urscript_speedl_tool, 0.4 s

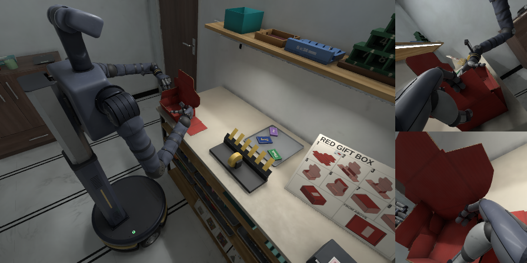R -89 735 1039, -58 32 75, 80 5 60, 85, tips 19 -31 114, 24 68 125, 6 70 125, -10 40 67, -18 33 79. L -207 696 1200, 35 81 -47, -48 59 65, 45, tips 15 -16 125, 23 -77 125, 6 -77 126, -10 -40 66, -21 -39 59. Base. Camera 807, 2 67 74, 100 -2 0

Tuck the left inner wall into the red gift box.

speedl(in_tool([0.000, 0.000, 0.000, 0.00, 0.00, 0.00]), a=5) # right
rq_move(31) # right
set_thumb([-0.024, 0.005, 0.002]) # right
set_index([0.000, 0.000, 0.000]) # right
set_middle([0.000, 0.000, 0.000]) # right
set_ring([0.000, 0.000, 0.000]) # right
set_little([0.000, 0.000, 0.000]) # right
speedl(in_tool([0.000, -0.028, 0.119, -0.14, 0.02, 0.01]), a=5) # left
rq_move(132) # left
set_thumb([0.000, 0.000, 0.000]) # left
set_index([0.000, -0.003, 0.002]) # left
set_middle([0.000, 0.000, 0.000]) # left
set_ring([0.000, 0.000, 0.000]) # left
set_little([0.000, 0.000, 0.000]) # left
set_base([0.000, 0.000, 0.000])
